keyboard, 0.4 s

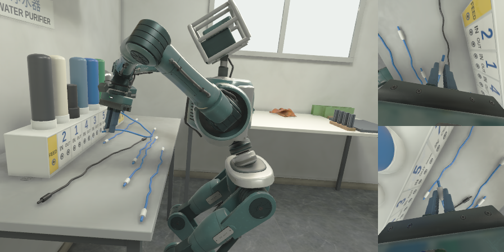R -311 225 1156, -20 97 17, 73 2 69, 12. L -261 228 836, -17 97 -17, -84 -5 54, 12. Base. Camera 363, 2 23 97, 100 -7 0

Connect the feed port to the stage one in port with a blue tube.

R> a9 s92 q15 j1 x12 L> a28 r1 s34 e19 j1 x12
